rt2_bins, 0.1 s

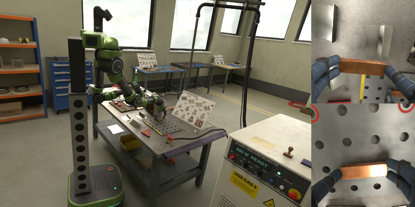R 632 110 788, 0 0 -100, -97 -25 0, 73, tips 0 -44 145, 12 46 146, -12 46 146. L 448 214 879, 0 0 -100, 97 25 -1, 73, tips 0 44 145, 12 -46 146, -12 -46 146. Base. Camera -119 -1437 1617, 38 85 -36, 93 -37 10

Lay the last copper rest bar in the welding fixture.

0 128 128 126 128 128 128 137 128 128 128 128 128 128 128 128 128 128 128 128 128 128 128 136 128 128 128 128 128 128 128 128 128 128 128 128
